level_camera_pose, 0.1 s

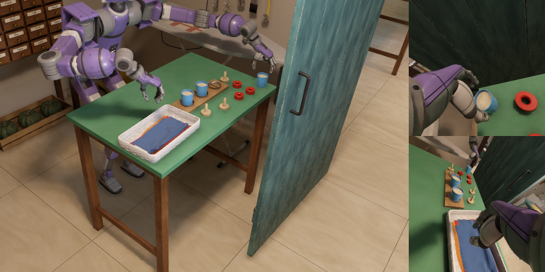R -175 900 1411, 0 100 -1, 96 0 29, 21, tips 15 29 124, 21 64 125, 4 65 125, -13 65 122. L 352 955 1821, -1 100 -1, -96 -1 28, 73, tips 15 -3 124, 24 -91 125, 6 -90 125, -10 -40 66. Base. Camera 1853, 3 61 79, 100 -5 0
R456725603500600499596500529021t500500500i500500500m500500500r500500500 L588739705499600499404499528073t500500500i500500500m500500500r500500500 B500500500

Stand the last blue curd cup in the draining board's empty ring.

R456725603500600500596500529021t500499500 L590744705500600499404500528073
